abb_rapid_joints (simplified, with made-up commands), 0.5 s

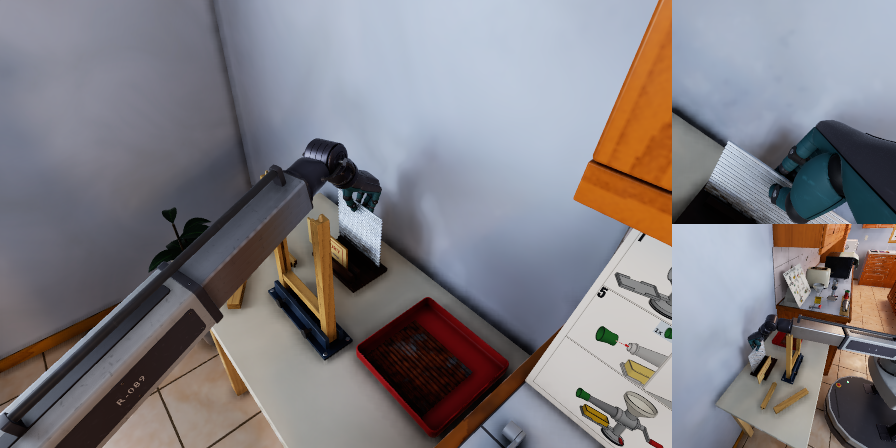R joints -3 100 239 -6 -64 20, 871 50 176, 2 10 -99, 97 -23 -1, 1, tips 15 38 122, 21 54 121, 4 55 123, -13 55 120, -27 55 107. Torso joints 444. Base. Camera 229 -440 798, 57 50 -64, 64 -77 -4
MoveAbsJ [-3.3,100.5,239.1,-6.0,-63.9,19.7], v10, fine, tool0;
g_MoveTo 0.9;
Set_thumb [15.2,38.5,122.2];
Set_index [21.4,54.1,120.9];
Set_middle [4.3,54.6,123.0];
Set_ring [-12.9,54.8,119.8];
Set_little [-27.2,54.8,107.1];
Set_torso [443.6];
Set_base [0.0,0.0,0.0];

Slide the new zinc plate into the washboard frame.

MoveAbsJ [-3.1,108.2,237.3,-5.4,-71.5,18.3], v200, fine, tool0;
g_MoveTo 0.0;
Set_thumb [17.0,56.5,114.7];
Set_index [20.9,48.5,119.2];
Set_middle [4.7,49.8,121.3];
Set_ring [-12.4,51.6,118.7];
Set_little [-27.4,52.8,106.9];
Set_base [0.0,-0.1,0.0];
